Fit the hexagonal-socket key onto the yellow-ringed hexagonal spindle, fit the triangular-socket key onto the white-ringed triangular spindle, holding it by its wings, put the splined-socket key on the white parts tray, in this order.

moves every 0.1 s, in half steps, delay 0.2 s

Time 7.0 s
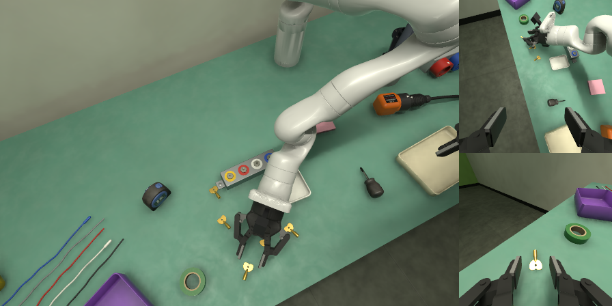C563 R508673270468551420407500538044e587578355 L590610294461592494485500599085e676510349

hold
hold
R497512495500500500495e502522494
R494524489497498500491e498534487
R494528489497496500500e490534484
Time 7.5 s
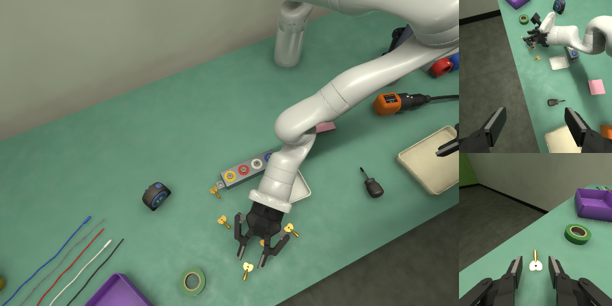C563 R508673270468551420407500538041e587578354 L590610294461592494485500599085e676510349

R494524492e492528488
R500520494500498500500e497520492
R500516497e500516494
Re500508497
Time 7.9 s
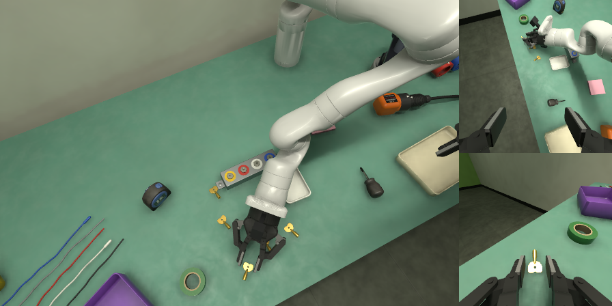C563 R506678268469550419407500536032e586585352 L590610294461592494485500599085e676510349

R499502502
hold
hold
R500502500500500500496
hold
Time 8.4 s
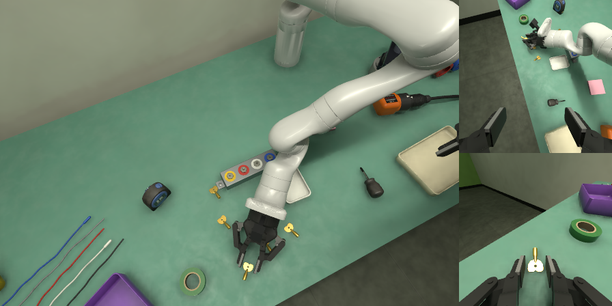C563 R506680268469550419407500535032e586587351 L590610294461592494485500599085e676510349

hold
hold
R503502500501500498495
hold
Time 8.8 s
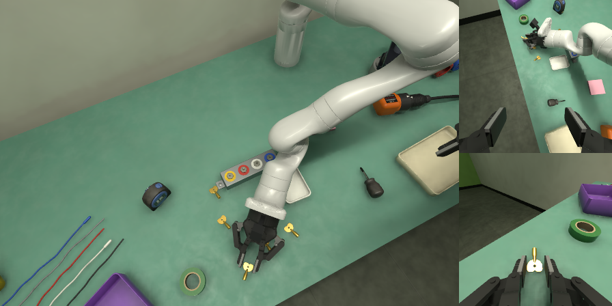C563 R506680268469550419407500536028e586587351 L590610294461592494485500599085e676510349

hold
R500502500500498500495
hold
R500502500500500500495
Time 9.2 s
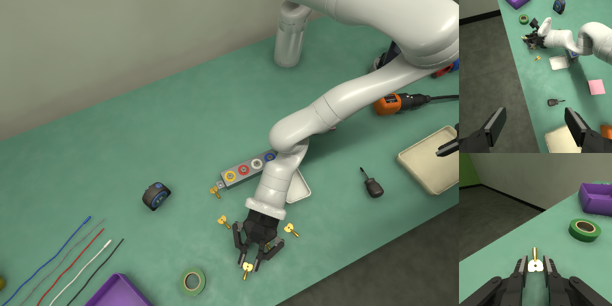C563 R506680268469550419407500536024e586587351 L590610294461592494485500599085e676510349

R500502500500500500504
R500502500500500500490
hold
R500498500
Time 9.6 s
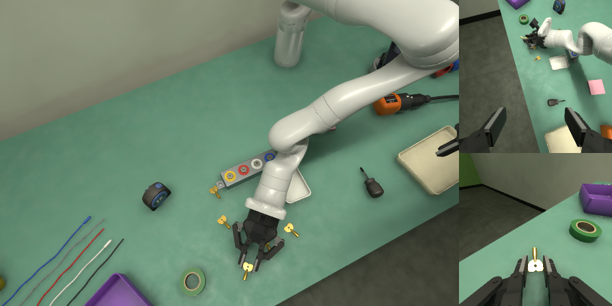C563 R506680268470550419406500535024e586587351 L590610294461592494485500599085e676510349

R500488500
R500474500
R498456499
R498456499e498458514
